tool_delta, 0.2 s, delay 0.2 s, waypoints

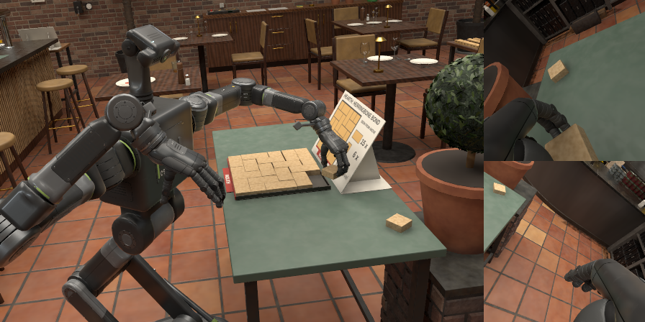R -134 434 806, 0 100 0, 100 0 -7, 96, tips 15 -12 123, 21 106 124, 4 106 125, -13 107 122, -28 104 102. L 276 683 1415, 1 100 0, -61 0 79, 51, tips 15 -13 125, 24 -79 125, 6 -79 125, -10 -42 56, -22 -41 51. Base. Camera 783, -3 41 91, 100 7 0

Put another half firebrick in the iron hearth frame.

R500500500500500501500 L477596520500500555485t502469493i498517497m500515496r501501501l500500500 B500500500
